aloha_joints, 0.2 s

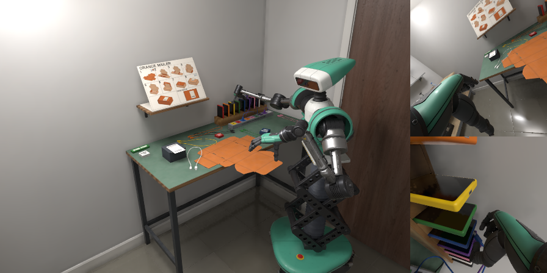R joints 51 60 -13 48 -10 -75 4, 390 -832 1022, -63 -53 -57, 63 -77 3, 17, tips 17 24 106, 17 69 107, 6 43 74, -9 40 65, -21 39 60. L joints 6 49 46 132 86 -95 -6, 370 342 1124, 24 -13 -96, -84 46 -27, 96, tips 15 12 123, 21 -106 124, 4 -106 125, -13 -107 122, -28 -104 102. Torso joints 268. Base. Camera 552 1536 1763, 6 -91 -42, -100 -5 -4
[0.103, 0.848, 0.796, 2.309, 1.500, -1.663, -0.110, 1.00, 0.015, 0.012, 0.123, 0.021, -0.106, 0.124, 0.004, -0.106, 0.125, -0.013, -0.107, 0.122, -0.028, -0.104, 0.102, 0.891, 1.045, -0.227, 0.845, -0.166, -1.311, 0.071, 0.18, 0.017, 0.024, 0.106, 0.017, 0.069, 0.107, 0.006, 0.043, 0.074, -0.009, 0.040, 0.065, -0.021, 0.039, 0.060, 0.268, 0.000, 0.000, 0.000]

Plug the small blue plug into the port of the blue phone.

[0.102, 0.848, 0.796, 2.309, 1.500, -1.663, -0.110, 1.00, 0.015, 0.012, 0.123, 0.021, -0.106, 0.124, 0.004, -0.106, 0.125, -0.013, -0.107, 0.122, -0.028, -0.104, 0.102, 0.978, 1.024, -0.203, 0.774, -0.167, -1.332, 0.111, 0.18, 0.017, 0.023, 0.107, 0.017, 0.069, 0.107, 0.006, 0.043, 0.075, -0.010, 0.041, 0.066, -0.020, 0.039, 0.059, 0.268, 0.000, 0.000, 0.000]
